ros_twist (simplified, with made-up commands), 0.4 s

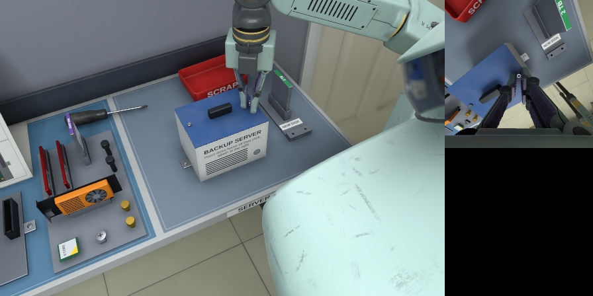R 570 -5 133, 0 0 -100, -57 -82 0, 8. Camera 104 249 611, 60 -24 -77, -42 -91 -4

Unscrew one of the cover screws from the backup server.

twist: {linear: {x: -0.001, y: -0.013, z: 0.000}, angular: {x: 0.00, y: 0.00, z: 2.24}}
gripper: {position: 0.000}
